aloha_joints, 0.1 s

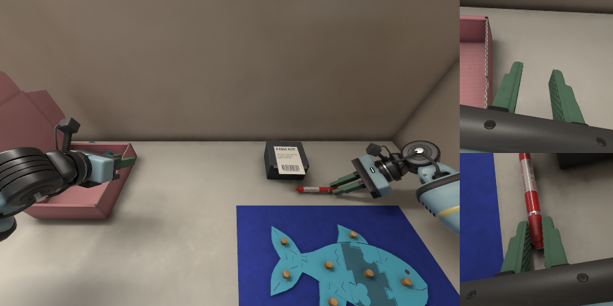R joints 60 47 -24 77 -81 88 -81, 527 -324 21, 1 74 -67, 100 -2 0, 14. L joints 60 64 -36 129 -139 63 41, 539 283 137, 74 -20 -64, -26 -97 0, 32. Torso joints 386. Base. Head 0 46. Camera 202 0 510, 70 0 -72, 0 -100 0
[1.054, 1.111, -0.627, 2.247, -2.431, 1.096, 0.716, 0.29, 1.055, 0.823, -0.424, 1.344, -1.410, 1.538, -1.419, 0.13, 0.386, 0.000, 0.000, 0.000, 0.001, 0.800]

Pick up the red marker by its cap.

[1.054, 1.111, -0.627, 2.248, -2.432, 1.097, 0.717, 0.29, 1.033, 0.865, -0.400, 1.404, -1.380, 1.546, -1.387, 0.00, 0.386, 0.000, 0.000, 0.000, 0.000, 0.799]
